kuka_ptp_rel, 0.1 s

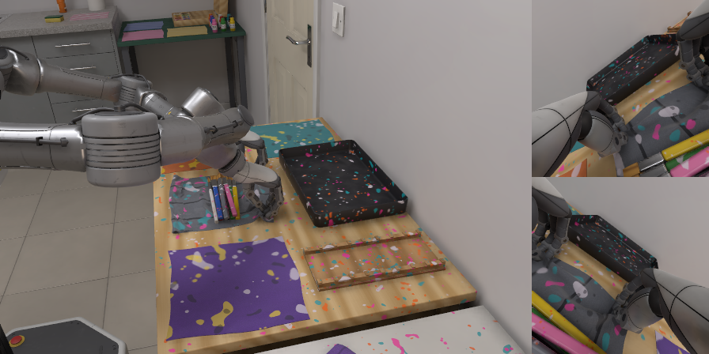R joints 84 45 -89 89 -125 57 -104, 697 -98 815, 2 2 -100, 100 0 2, 0, tips 19 53 129, 24 60 134, 6 57 132, -11 58 131. L joints 57 36 -63 102 30 -80 74, 704 82 814, 2 -2 -100, -100 0 -2, 0, tips 18 -48 131, 24 -62 134, 7 -59 133, -11 -59 131. Torso joints 632. Base. Camera 524 -1008 1427, 17 85 -49, 97 -22 -4

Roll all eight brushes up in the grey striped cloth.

L: SET_index({index_x 0.9, index_y 1.0, index_z 0.1})
